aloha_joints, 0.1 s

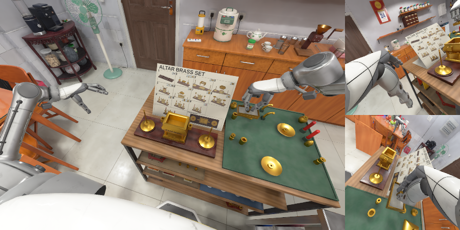R joints 101 64 -126 95 -18 35 99, 603 -176 224, -4 0 -100, 18 98 0, 1, tips 17 40 134, 26 58 135, 6 56 134, -11 47 60. L joints -13 48 34 114 92 -69 -20, 467 524 177, 25 -38 -89, -88 30 -37, 104, tips 9 10 133, 25 -112 135, 6 -113 135, -11 -113 131. Torso joints 803. Base. Camera 128 25 656, 60 19 -78, 30 -95 0
[-0.231, 0.832, 0.599, 1.992, 1.614, -1.203, -0.357, 1.00, 0.009, 0.010, 0.133, 0.025, -0.112, 0.135, 0.006, -0.113, 0.135, -0.011, -0.113, 0.131, 1.768, 1.114, -2.192, 1.657, -0.312, 0.607, 1.719, 0.01, 0.017, 0.040, 0.134, 0.026, 0.058, 0.135, 0.006, 0.056, 0.134, -0.011, 0.047, 0.060, 0.803, 0.000, 0.000, 0.000]

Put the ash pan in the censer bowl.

[-0.232, 0.832, 0.600, 1.992, 1.615, -1.203, -0.357, 1.00, 0.009, 0.010, 0.133, 0.025, -0.112, 0.135, 0.006, -0.113, 0.135, -0.011, -0.113, 0.131, 1.796, 1.045, -2.190, 1.725, -0.311, 0.517, 1.804, 0.00, 0.015, 0.052, 0.130, 0.024, 0.051, 0.132, 0.006, 0.052, 0.132, -0.011, 0.046, 0.060, 0.803, 0.000, 0.000, 0.000]
